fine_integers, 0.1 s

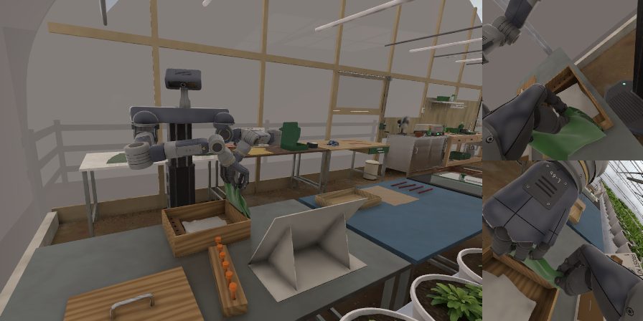R 436 132 223, 0 0 -100, -1 100 0, 0, tips 16 36 124, 23 49 125, 5 47 125, -13 47 122, -27 49 109. L 314 132 223, 0 0 -100, 0 100 0, 0, tips 17 -39 124, 23 -52 126, 8 -51 127, -13 -47 122, -28 -49 109. Base. Camera 1351 -337 589, -86 45 -23, 46 89 3
43635,13209,22285,162,-31401,43,0,1650,3636,12425,2251,4945,12543,462,4652,12481,-1284,4718,12162,-2724,4903,10949,31411,13230,22343,12,-31392,7,0,1652,-3945,12392,2269,-5228,12620,821,-5125,12702,-1300,-4719,12239,-2794,-4936,10873,0,0,0

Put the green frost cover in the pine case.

43597,11811,21126,163,-31388,-223,0,1951,6929,10827,1833,3065,11617,498,3867,12020,-1283,4708,12159,-2716,4899,10949,31403,11867,21191,12,-31377,-258,0,1875,-7058,10872,1910,-3257,11691,469,-3938,12024,-1282,-4648,12206,-2795,-4932,10874,-1,4,0
